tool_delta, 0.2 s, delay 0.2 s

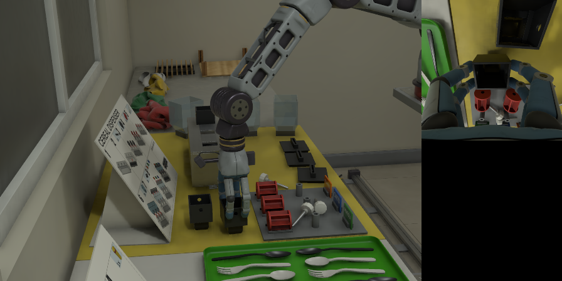R 33 582 1196, 0 100 0, -17 0 99, 58, tips 18 -36 146, 18 37 146, -18 37 146, -18 -37 146. Base. Camera 649, -1 33 95, 100 4 0

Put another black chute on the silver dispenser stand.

R500503466500500499484t500515497i500479496m500478495r500521495 B500500500
